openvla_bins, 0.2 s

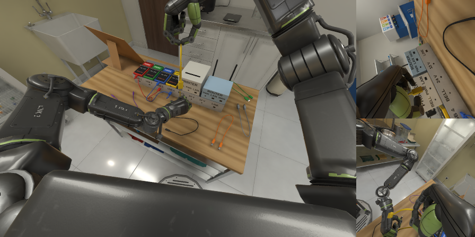R 5 -210 345, -2 69 73, -100 -3 0, 0, tips 18 38 107, 19 51 108, 7 45 64, -10 43 56, -22 42 52. L 10 -88 601, 3 -60 80, -100 -2 2, 14, tips 17 -26 107, 17 -68 108, 6 -43 74, -10 -40 66, -22 -39 60. Base. Head 7 57. Camera 603, 0 -54 -84

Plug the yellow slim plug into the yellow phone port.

128 128 128 128 128 128 1 128 128 128 128 128 128 128 128 128 128 128 128 128 128 128 128 127 129 128 128 128 38 128 128 128 128 128 128 128 128 128 128 128 128 128 128 128 128 128 128 128 128
